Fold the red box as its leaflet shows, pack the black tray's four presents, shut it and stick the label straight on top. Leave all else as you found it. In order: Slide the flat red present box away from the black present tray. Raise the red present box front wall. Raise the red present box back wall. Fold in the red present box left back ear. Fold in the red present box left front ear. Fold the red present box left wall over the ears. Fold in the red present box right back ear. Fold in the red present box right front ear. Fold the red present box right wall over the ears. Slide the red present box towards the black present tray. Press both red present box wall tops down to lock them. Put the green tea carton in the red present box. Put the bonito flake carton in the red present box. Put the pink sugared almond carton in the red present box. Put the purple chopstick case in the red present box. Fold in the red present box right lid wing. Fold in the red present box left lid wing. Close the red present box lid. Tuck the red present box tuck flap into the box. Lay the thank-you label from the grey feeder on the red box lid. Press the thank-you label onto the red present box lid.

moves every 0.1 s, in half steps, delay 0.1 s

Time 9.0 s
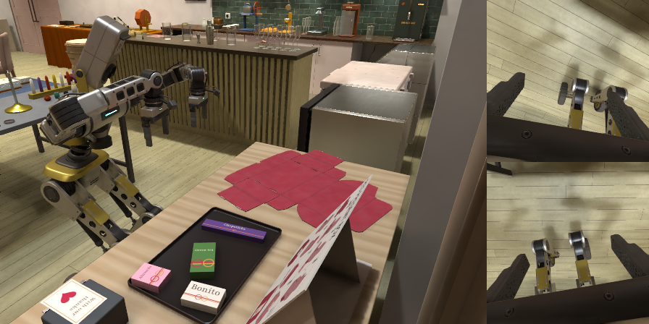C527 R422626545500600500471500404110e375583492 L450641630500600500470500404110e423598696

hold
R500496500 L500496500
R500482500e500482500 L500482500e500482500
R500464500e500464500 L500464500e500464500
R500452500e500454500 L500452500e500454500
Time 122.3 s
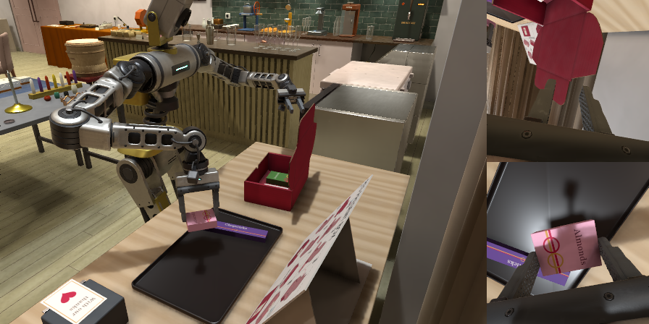C527 R474642452507598480406500465078e401579445 L553609577515528405599500516033e490598676

R568494590500458500500e574534502
R568492590502458500500
R568492590502460500500
R568494590500460500500
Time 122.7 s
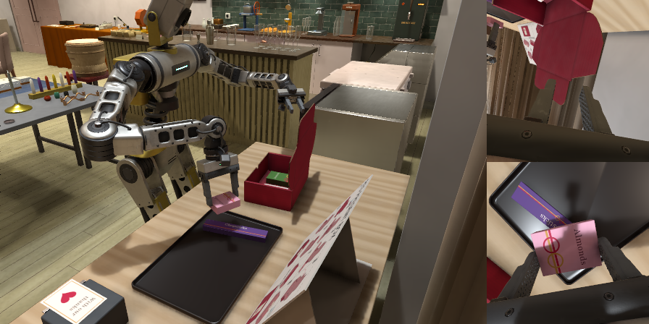C527 R490641474513598485424500435078e417587447 L553609577515528405599500516033e490598676

R568494590500458498500
R568492592500458498500
R568492592500460500500
R570492590500468500500e593508542
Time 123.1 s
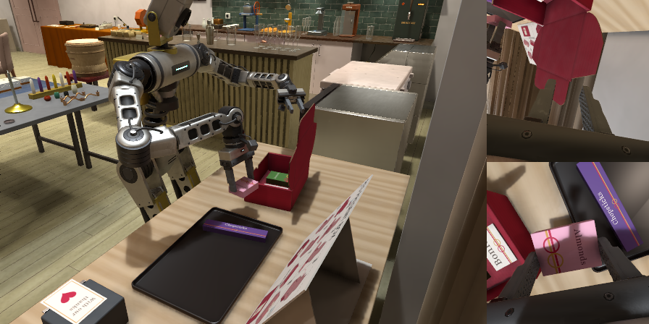C527 R505639493517598489446500416078e436593454 L553609577515528405599500516033e490598676

R572496586500476500500
R574498584502484500500
R576498582502490500500
R576496582500494498500
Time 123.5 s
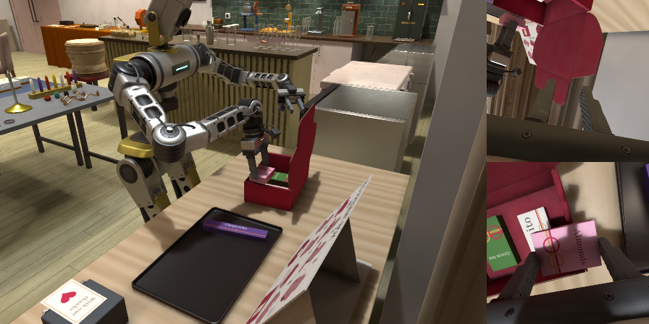C527 R521639511518598491456500410078e455594466 L553609577515528405599500516033e490598676

R576498582500494498500
R576498582500494498500
R576498580500494498500
R570498574500494498500
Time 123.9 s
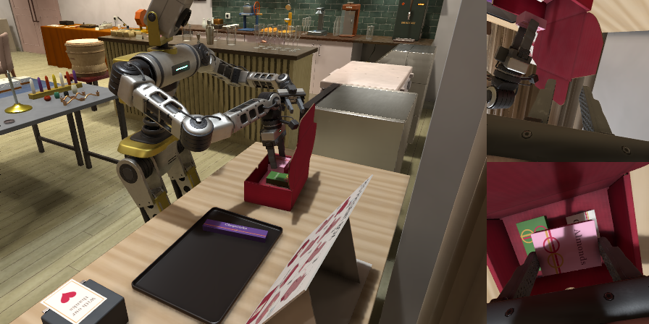C527 R537638529519598492460500408078e470593484 L553609577515528405599500516033e490598676

R560498565500494500500
R539498541
R516500516
hold
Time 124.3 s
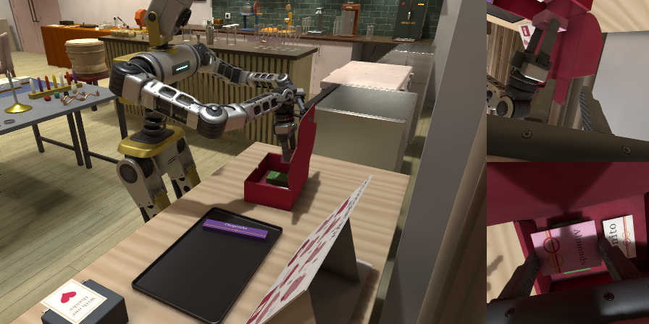C527 R543638536519598492462500408078e477590496 L553609577515528405599500516033e490598676

R500500498502500498500
hold
hold
R500520500e500502500
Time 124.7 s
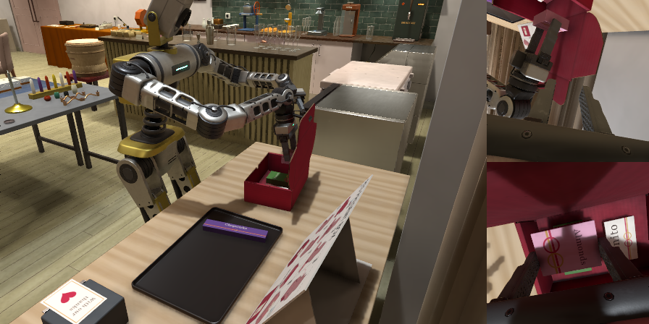C527 R543638536520598493462501408078e476590496 L553609577515528405599500516033e490598676

R500550500
R500578498
R500592500
R500570500
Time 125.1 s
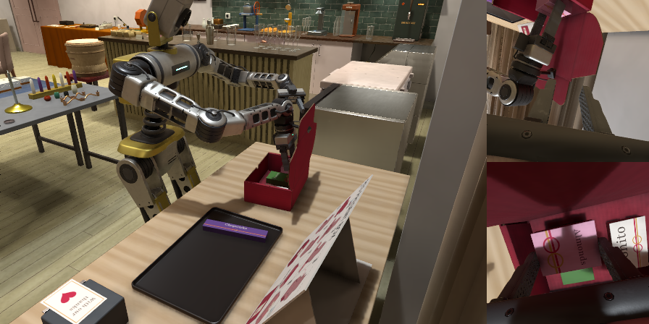C527 R543653536519598493462501408078e475596498 L553609577515528405599500516033e490599676

R500532502500500500515
R502506500
hold
hold
R498468500
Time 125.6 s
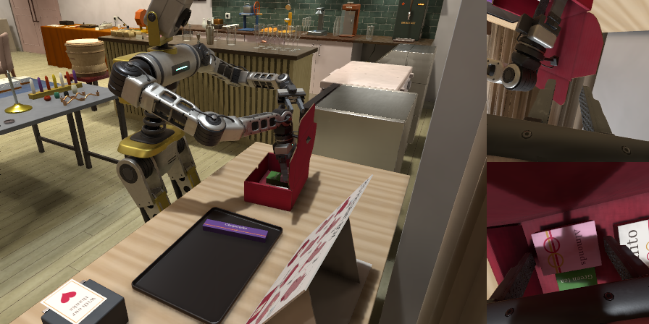C527 R544657536519598493462501408093e474598499 L553609577515528405599500516033e490598676

R496436496500500500496
R487422480e503466462
R475428461500498502500
R458454435500498506497
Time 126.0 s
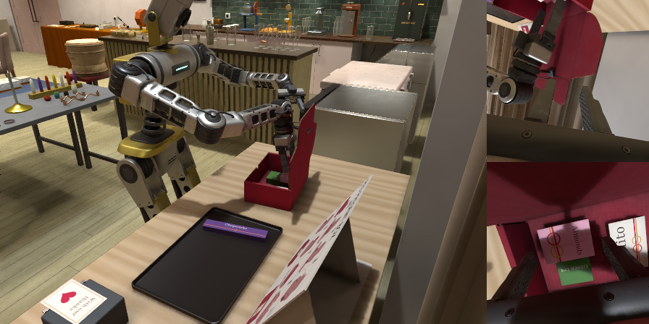C527 R541643532519598493462500407089e474592491 L553609577515528405599500516033e490599676

R444480419502498506500
R438496412502498506497
R438496408502498506500
R438496410502498508497
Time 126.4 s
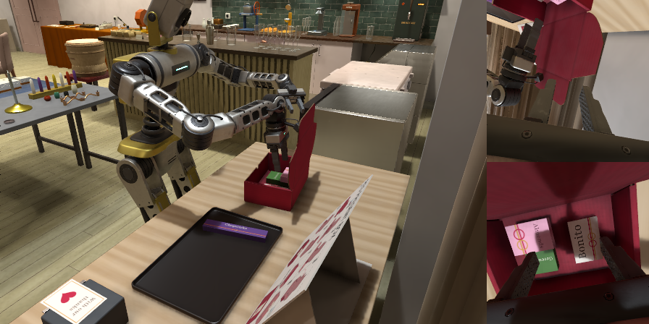C527 R529640514515599494464500407083e463593474 L553609577515528405599500516033e490599676

R438498410502496508500
R440500409502496508497e430488436
R440502409502498508500e431484442
R440508409502498508497
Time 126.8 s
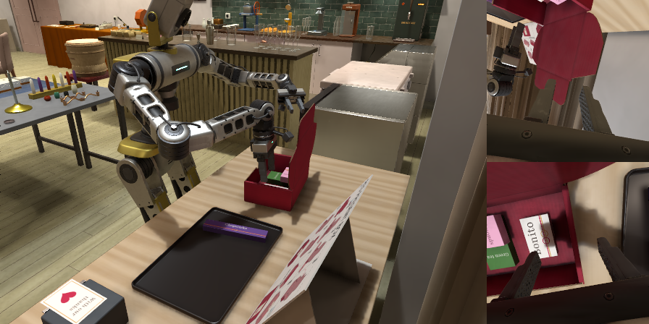C527 R516639494510599496466500406077e448591460 L553609577515528405599500516033e490598676

R440518409502498508500
R442524409504496508497
R442526411504496510500
R442530413502498510497
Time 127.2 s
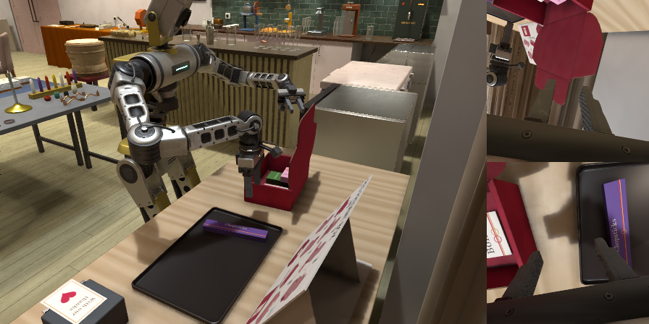C527 R503644475504600499468501405071e433590451 L553609577515528405599500516033e490599676

R448536417502498508500
R460550439502498506497
R475556463
R488540484500500500497
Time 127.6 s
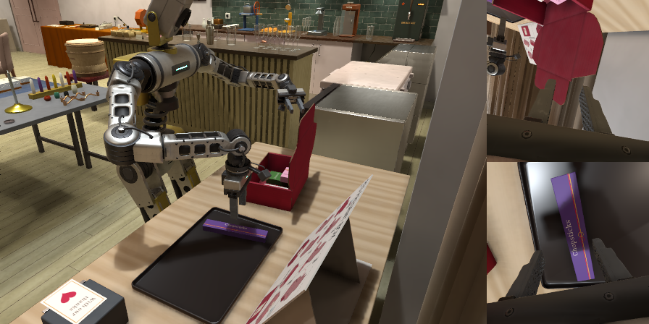C527 R495652462500600501469501405065e424590449 L553609577515528405599500516033e490598676

R496514494498500500500
R500500500498500500497
hold
R500500500500500500496
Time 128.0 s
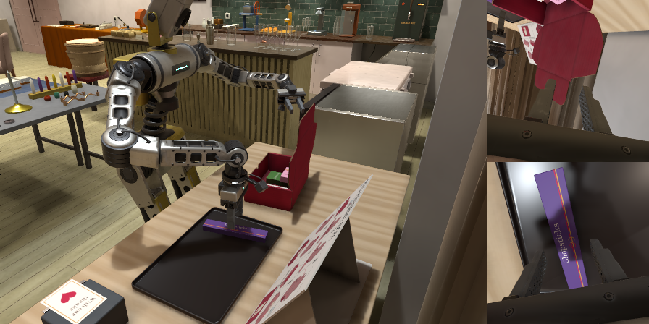C527 R494655461500600500469500405059e423590449 L553609577515528405599500516033e490598676

hold
R500512500
R502536502
R502546502500500500497
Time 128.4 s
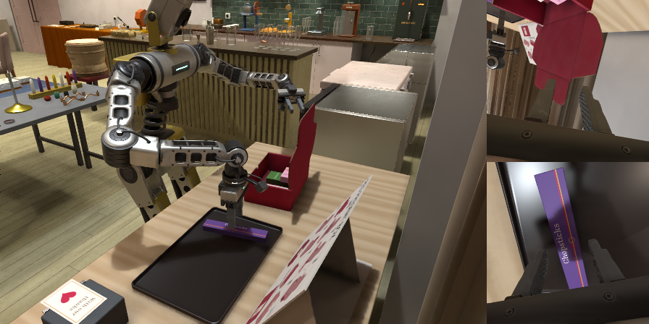C527 R494657461500600500469500405055e424592450 L553609577515528405599500516033e490598676

R500540500e506508504
R500526500500500500497
R500516500
R500508500500500500497
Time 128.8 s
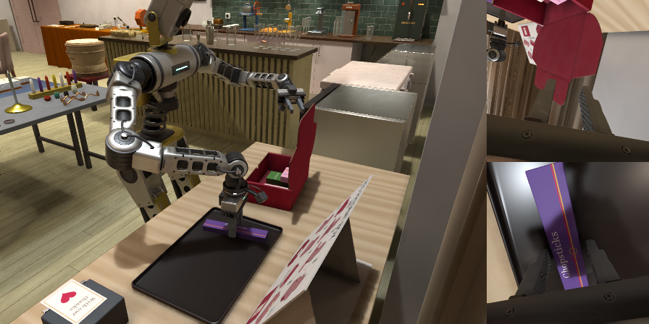C527 R494665461500600500470500405049e425593451 L553609577515528405599500516033e490599676

hold
R500500500500500500497
hold
R500500500500500500497
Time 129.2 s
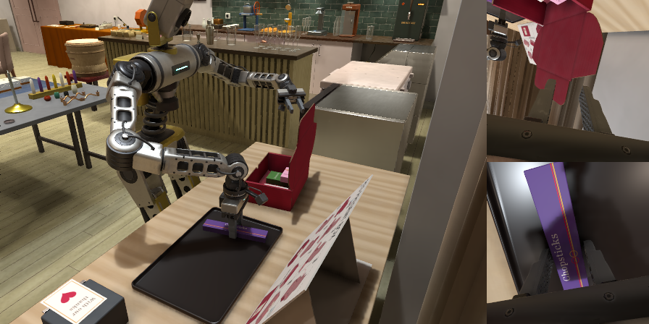C527 R494665461500600500470500405043e425593451 L553609577515528405599500516033e490599676

hold
R500500500500500500497
hold
R500500500500500500497
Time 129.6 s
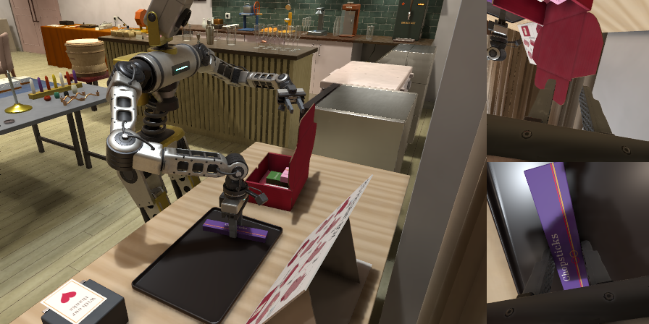C527 R494665461500600500470500405036e425594451 L553609577515528405599500516033e490599676

hold
R500488500500498500497
R500466500500496500500
R502446504500482500500
R506436512500462500500
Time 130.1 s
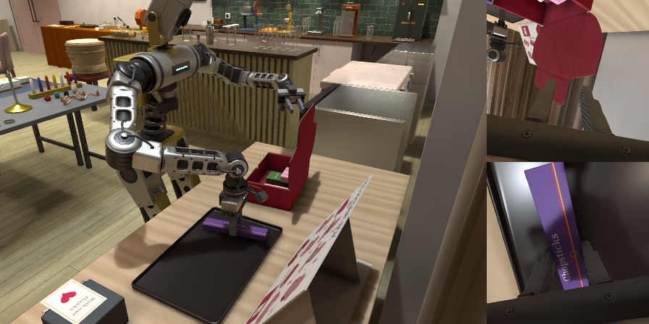C527 R494659461500600500475500403036e424591450 L553609577515528405599500516033e490599676

R511436520500448500500
R515444528500444500500
R525456539500444500500
R537468555500444500500
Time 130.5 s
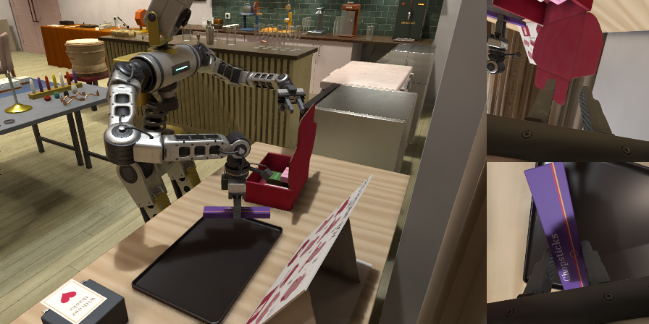C527 R497648466500600500509500400036e428588449 L553609577515528405599500516033e490599676

R546476569500444502500
R550478573500444502500
R550478573502444500500
R548476571502444500500e565490528
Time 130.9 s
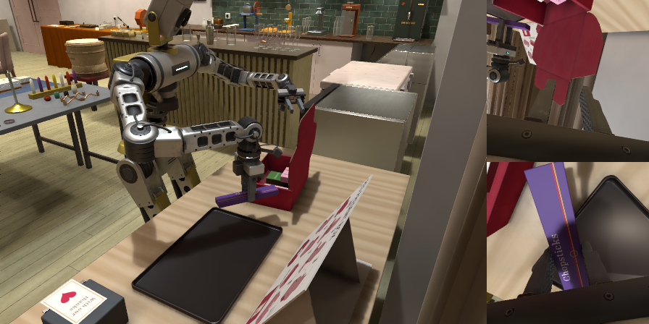C527 R508642482499600500554501416036e441589455 L553609577515528405599500516033e490599676

R546478577500446500500
R544484587500452498500
R540494597500460498500
R535500601500468500500
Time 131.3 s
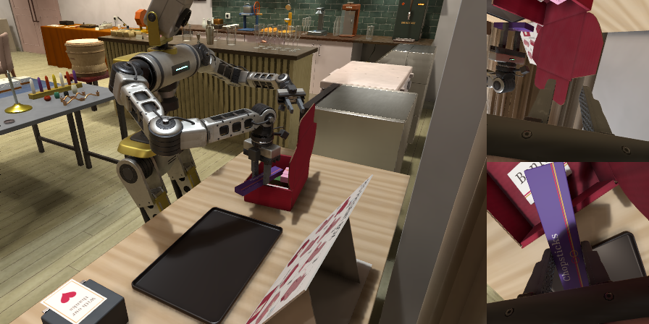C527 R517639501500600500580500440036e455588463 L553609577515528405599500516033e490599676

R531502603500474500500
R529504605500476500500
R527504599500476498500
R524502585500480498500
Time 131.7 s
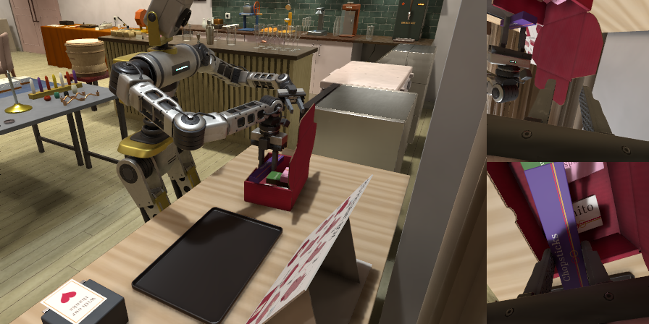C527 R523640523500600500590500456036e467589477 L553609577515528405599500516033e490599676

R516502560500486500500
R507502528
hold
hold
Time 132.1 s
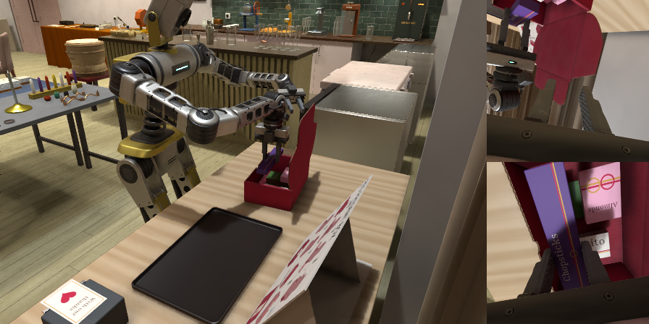C527 R525640530499600499592500462036e471589483 L553609577515528405599500516033e490599676

hold
R500528500e496508500
R500560500e494520504
R500586500e490534510
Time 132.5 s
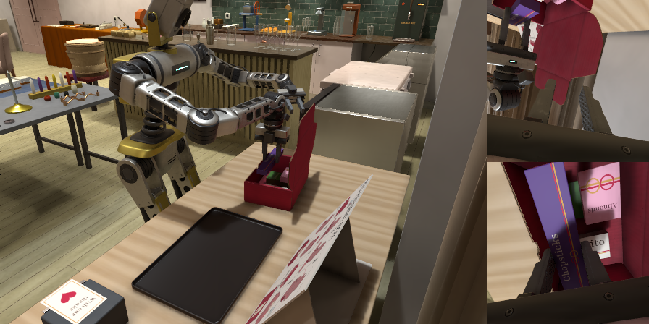C527 R525647530499600500592500462036e471591483 L553609577515528405599500516033e490599676

R500590500e490538514
R498562500e492526510
R500526500500500500511
hold
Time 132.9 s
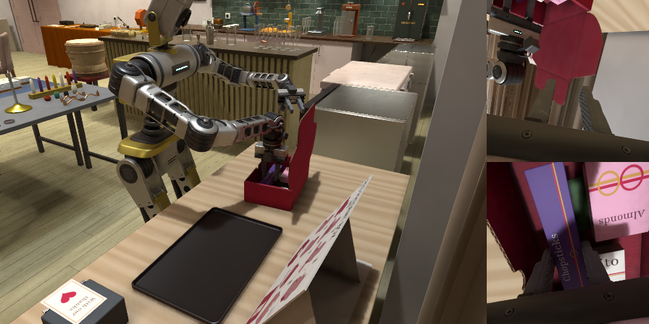C527 R525660530499600500592501462036e469597486 L553609577515528405599500516033e490598676

hold
hold
hold
hold
